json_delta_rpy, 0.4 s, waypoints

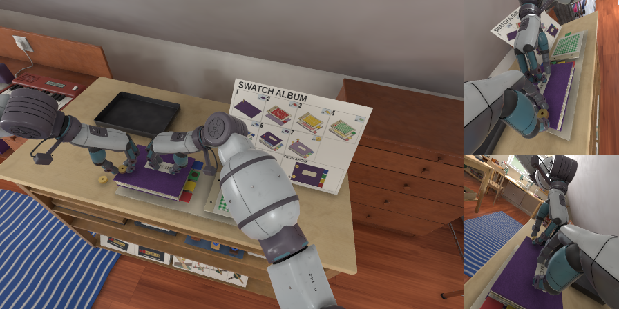R 694 3 100, -4 29 -96, -15 95 29, 27, tips 21 34 153, 30 81 155, 6 82 154. L 638 117 98, -1 1 -100, -76 64 1, 15, tips 21 -40 153, 34 -76 155, 9 -73 154. Base. Camera 369 -301 672, 61 19 -77, 37 -92 7

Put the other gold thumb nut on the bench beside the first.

{"right": {"position": {"x": -0.1, "y": 0.4, "z": -4.5}, "rotation": {"roll": 0.3, "pitch": 0.1, "yaw": 0.0}, "grip": 0.24, "thumb": {"thumb_x": 0.2, "thumb_y": -2.0, "thumb_z": 0.5}, "index": {"index_x": 0.0, "index_y": -0.2, "index_z": 0.0}, "middle": {"middle_x": 0.0, "middle_y": 0.4, "middle_z": 0.1}}, "left": {"position": {"x": 0.0, "y": -2.7, "z": 1.2}, "rotation": {"roll": -0.4, "pitch": -0.8, "yaw": 34.9}, "grip": 0.00, "thumb": {"thumb_x": 3.3, "thumb_y": -13.9, "thumb_z": -4.0}, "index": {"index_x": -1.6, "index_y": 8.1, "index_z": -2.4}, "middle": {"middle_x": -0.2, "middle_y": 2.8, "middle_z": -1.2}}}
